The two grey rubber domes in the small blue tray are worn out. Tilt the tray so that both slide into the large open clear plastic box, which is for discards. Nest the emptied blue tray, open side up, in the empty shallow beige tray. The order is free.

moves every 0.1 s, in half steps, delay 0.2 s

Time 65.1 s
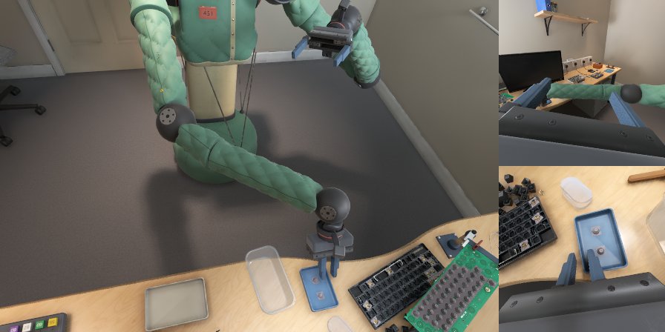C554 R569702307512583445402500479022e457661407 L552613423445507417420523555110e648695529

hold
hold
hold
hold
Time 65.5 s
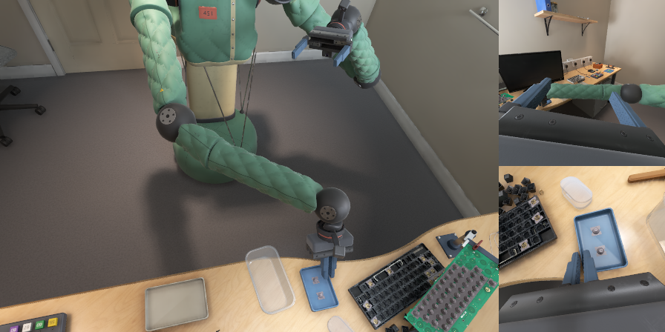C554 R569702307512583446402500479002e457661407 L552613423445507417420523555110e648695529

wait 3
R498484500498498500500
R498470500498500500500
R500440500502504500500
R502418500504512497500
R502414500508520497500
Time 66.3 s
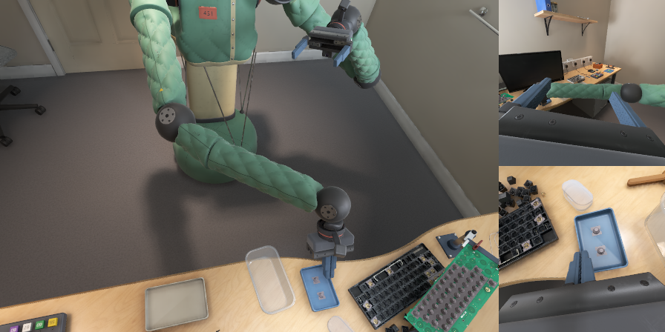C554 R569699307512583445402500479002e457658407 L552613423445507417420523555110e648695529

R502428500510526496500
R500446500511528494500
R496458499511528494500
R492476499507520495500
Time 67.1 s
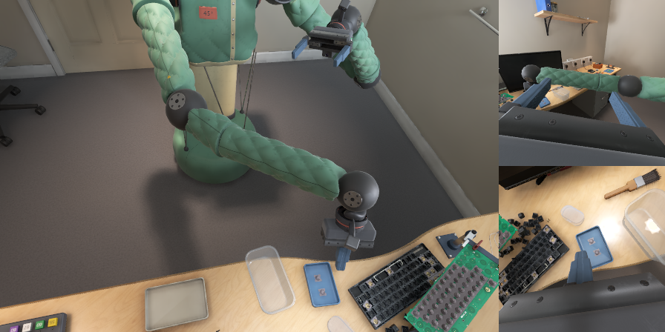C554 R569679306503588452400506506000e466646407 L552613423445507417420523555110e648695528

R502524510496494503520
R504544512493488505500
R508552511489482506519
R506550511489482506500
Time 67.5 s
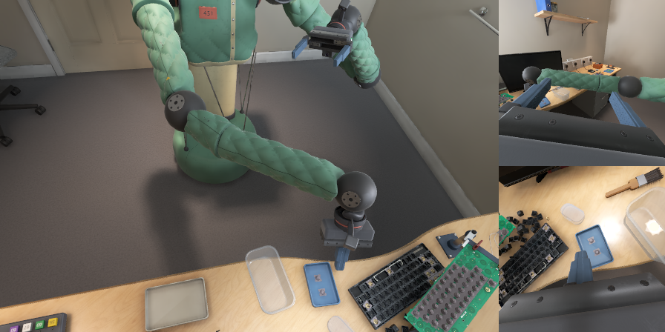C554 R570682307503587451400506503003e465648407 L552613423445507417420523555110e648695529

R506538509491486506500
R503522506494490503500
R501516506496494501500
hold
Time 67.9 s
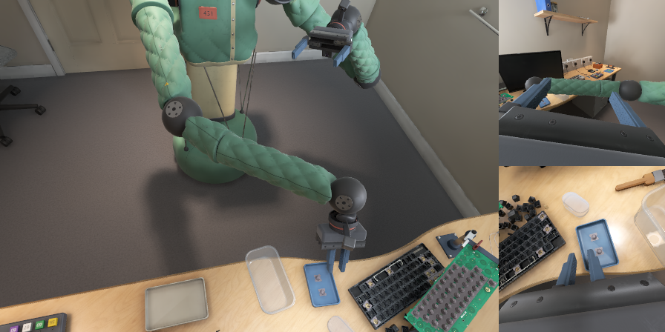C554 R572693308505583445400500491022e462655407 L552613423445507417420523555110e648695529

hold
R498496500
hold
R498498502
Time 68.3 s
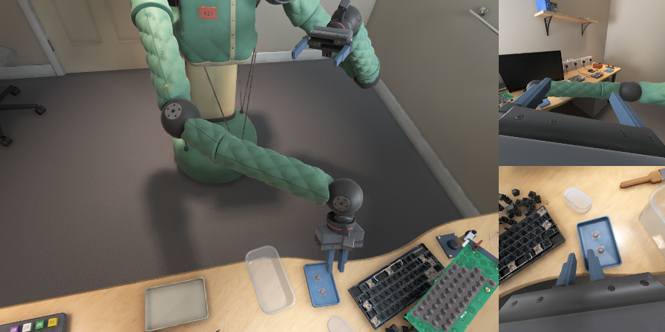C554 R572695309506583444401500489022e461656407 L552613423445507417420523555110e648695529

R498510500500498500500
R498524500500496502500e520502509
R498530500e519498507
R498522500e521492505
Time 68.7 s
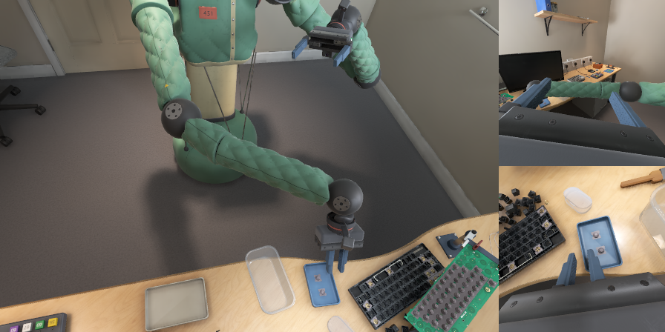C554 R572697308507583444401500489022e461656408 L552613423445507417420523555110e648695529

R498514502
R496506503
R496502503
hold
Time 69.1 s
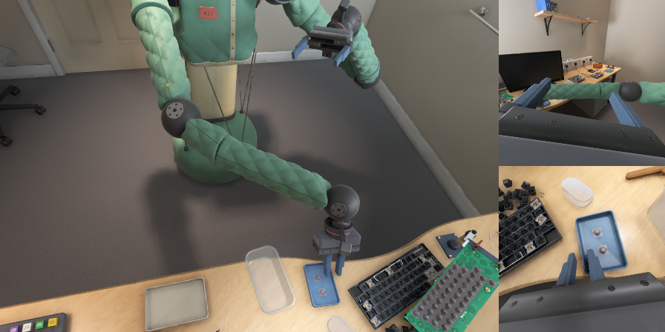C554 R572702308506583444401499488022e461656407 L552613423445507417420523555110e648695529

R498498502500500498478
hold
hold
hold
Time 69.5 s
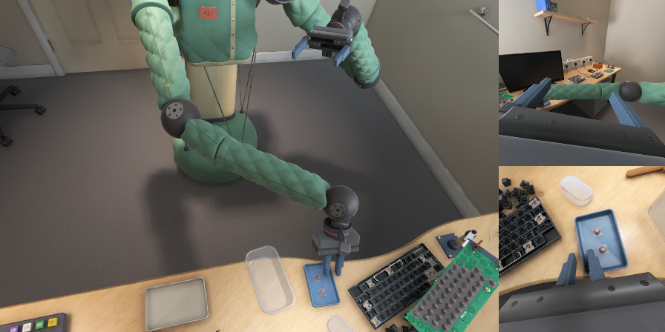C554 R572702308507583444401500488015e461656407 L552613423445507417420523555110e648695529

hold
hold
R498486502
R498472502502502500500
R500440500504506499500
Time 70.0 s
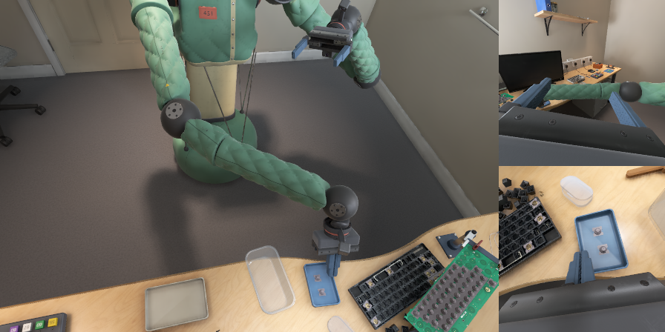C554 R572702308507583444401500488002e461656407 L552613423445507417420523555110e648695529

R502418500506512499500
R504414497508520497500
R501428496509526494500
R497444494509528492500
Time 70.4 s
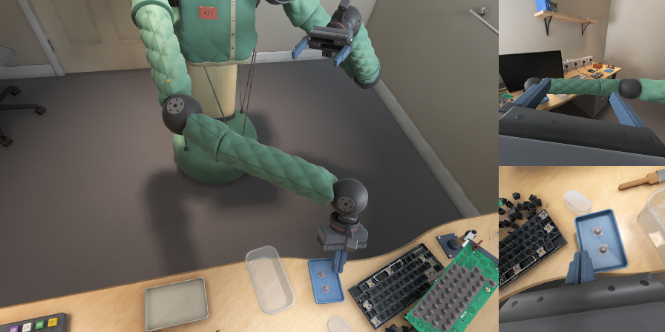C554 R573688308503585447400501496002e465648407 L552613423445507417420523555110e648695529

R491458493509528494500
R491470495507524495500
R492480499505518495500
R492488501504510497500
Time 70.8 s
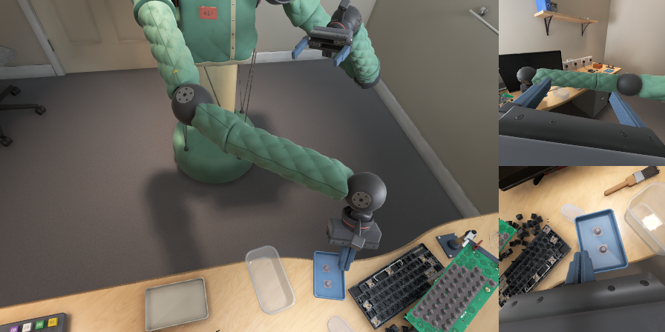C554 R572680306498588453401506516002e472640408 L552613423445507417420523555110e648695528

hold
hold
hold
R485490505505504493500
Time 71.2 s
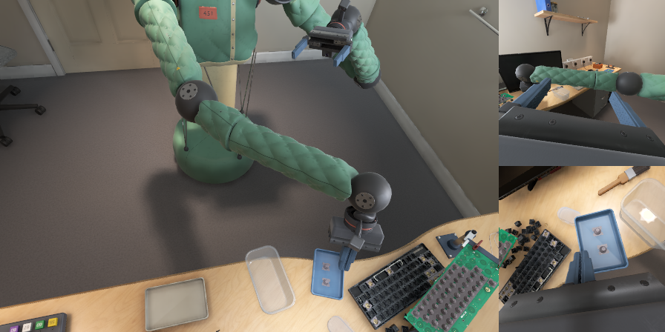C554 R572679306496589455402506520002e473639408 L552613423445507417420523555110e648695528

R473482506510508488500
R457474507517512481500
R451470510523516476500
R448470506526518474500
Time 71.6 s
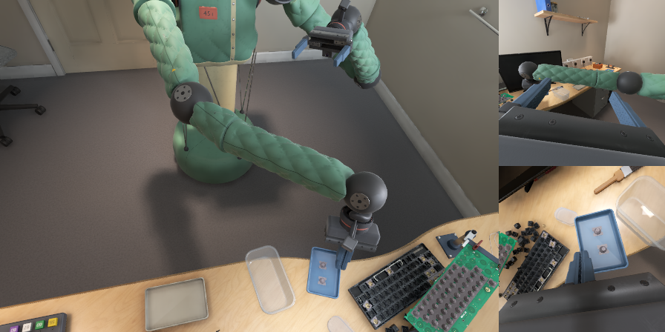C554 R569677306500591459403510524002e470640407 L552613423445507417420523555110e648695528

R450472506526518474500
R454474503524518472500
R454474501522518472500
R455472499522518470500
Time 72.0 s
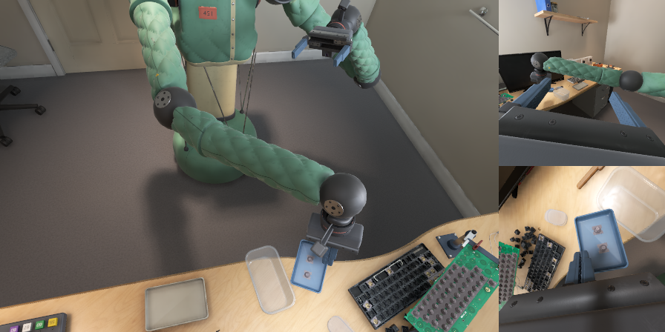C554 R559671307513596475410522538002e459642404 L552613423445507417420523555110e648695529

R459474496520518471500
R461478494520518471500e478526503
R462478492519518469500
R464482492517518467500
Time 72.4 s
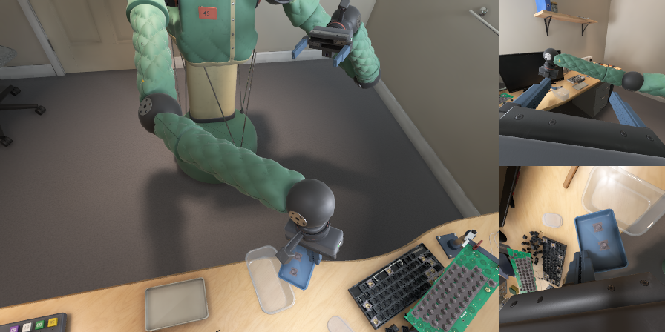C554 R550667306530594486422533553002e449647402 L552613423445507417420523555110e648695529

R466482489515518467500
R466484489515518467500
R470484489515518467500
R470488489513518466500
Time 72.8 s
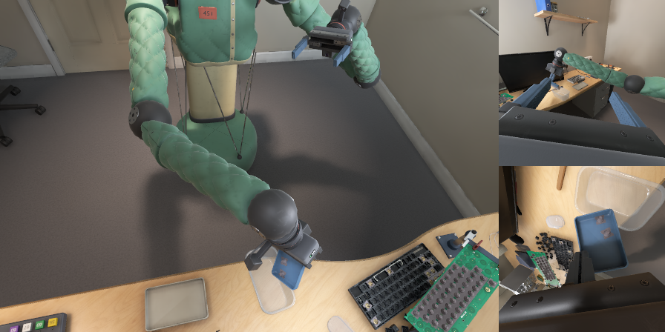C554 R543663304551585492441542568002e439656402 L552613423445507417420523555110e648695529

R470488489511518466500
R472492490511518466500
R472492488510518464500
R470496491508518464500
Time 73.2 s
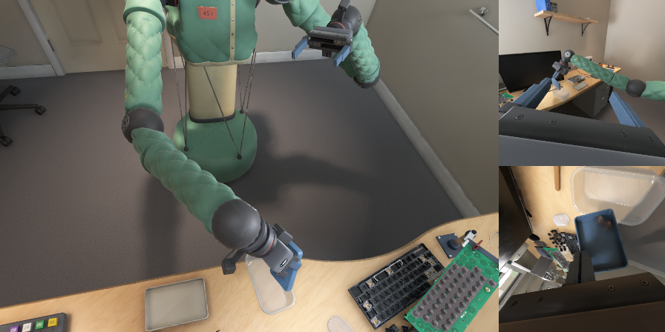C554 R537661301569572491461548579002e432665404 L552613423445507417420523555110e648695529

R470498493506518465500
R471498497504518465500e491568530
R469500497504518463500
R467502497504518463500
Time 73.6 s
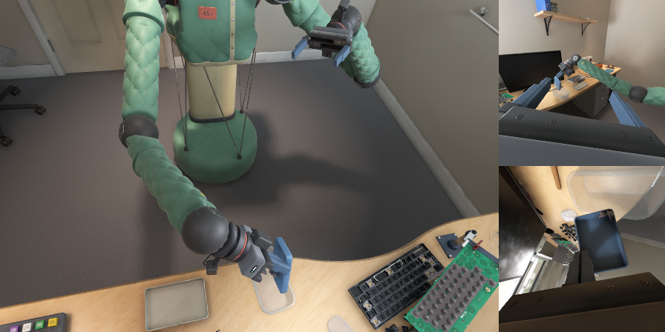C554 R531661299583553484484550585002e426679409 L552613423445507417420523555110e648695529

R467504499502518463500
R468504501500518464500
R468504505500516464500
R468506505500518462500
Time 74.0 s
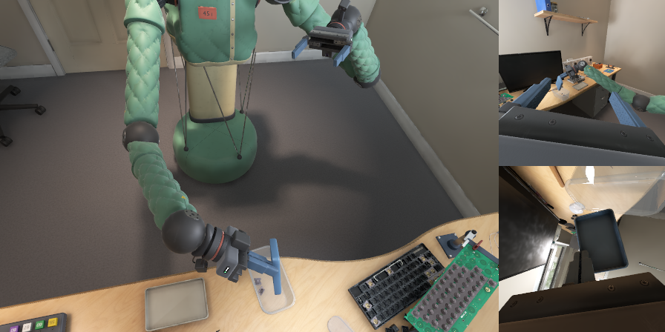C554 R525663298591531474508549587002e423694417 L552613423445507417420523555110e648695529

R471506507498518462500
R473504508496518464500
R473500510495516466500e535560553
R475498510495516470500e536550549
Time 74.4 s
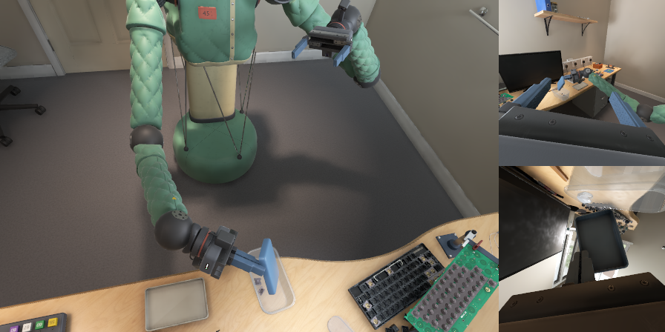C554 R519664299592507462531545584002e424708428 L552613423445507417420523555110e648695529

R481496509496512476500
R488492504498506486500
R494496503499502494500
hold
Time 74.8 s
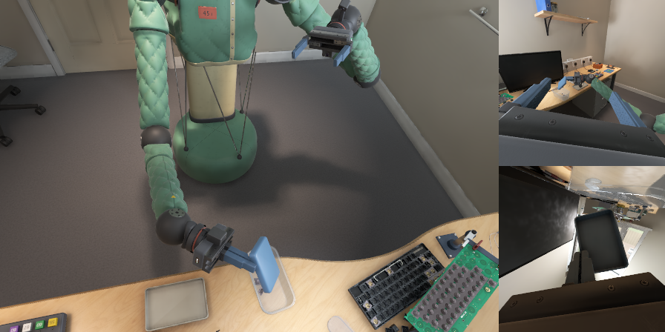C554 R516664301589491455544541580002e428716435 L552613423445507417420523555110e648695529

hold
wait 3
R500496502
hold
hold
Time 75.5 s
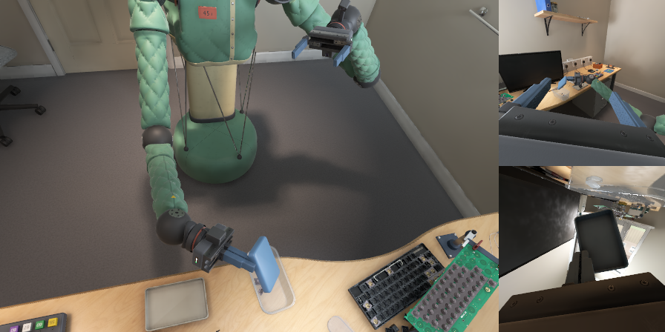C554 R516664301589490455545541579002e429717436 L552613423445507417420523555110e648695529

hold
R494492503492496501500
R490490504482492503500
R486490502473486506500
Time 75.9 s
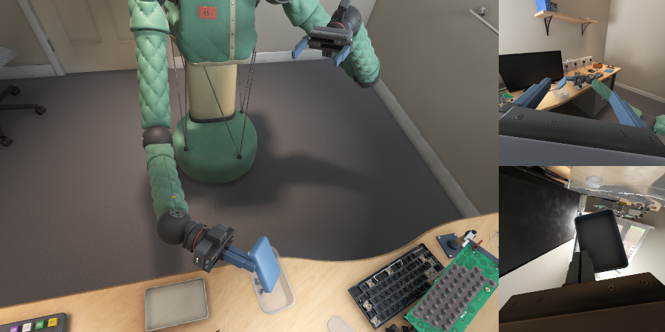C554 R516664301589490456544542579002e429717436 L552613423445507417420523555110e648695529

R484492503469482507500
R482492503465482510500
R480492503465482510500
R476492504463480510500
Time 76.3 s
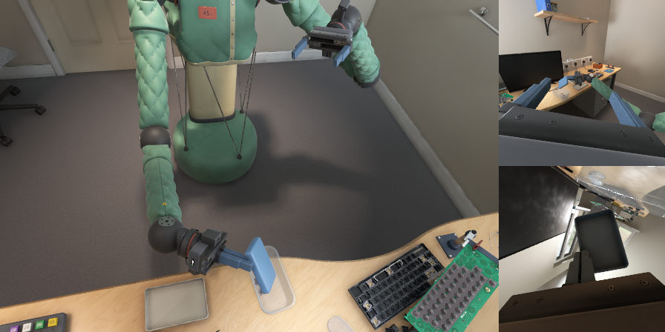C554 R513663301594487468533560573002e428713432 L552613423445507417420523555110e648695529

R474496504463480508500
R474496502465482508500e501462469
R474498502465482510500e501460467
R472498502465480510500
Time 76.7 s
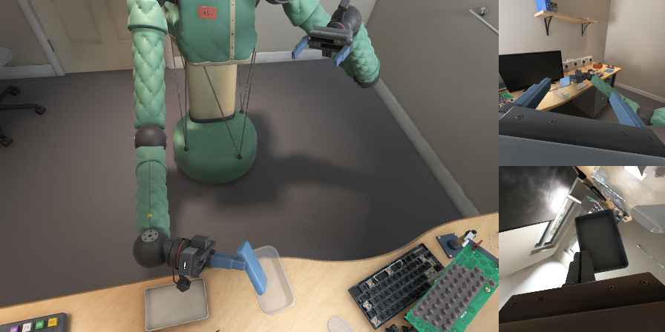C554 R509663301598486484520579558002e426707427 L552613423445507417420523555110e648695529

R470502503465482510500
R468502501465482508500
R466504501463482510500
R468504501465480510500
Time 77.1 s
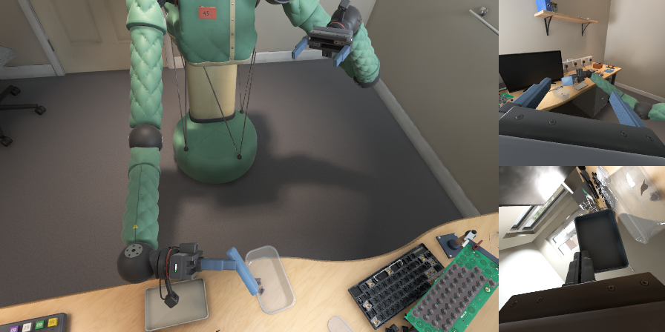C554 R504663301600491498509591541002e424702423 L552613423445507417420523555110e648695529

R466506501465480510500
R466506501465482510500
R464506502465482510500
R464504502465482510500
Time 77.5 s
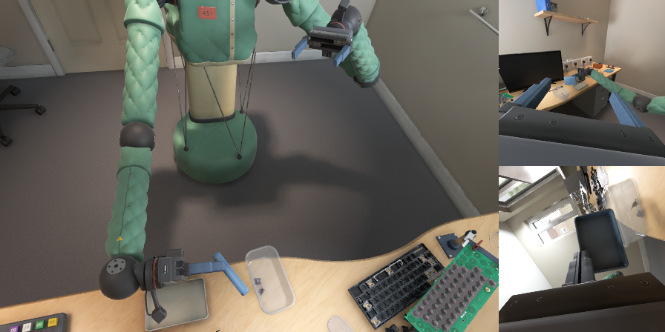C554 R496665301599500515498599514002e419690415 L552613423445507417420523555110e648695529

R462502500463482508500
R464502500463482510500
R464500500465480510500
R462498500465480510500
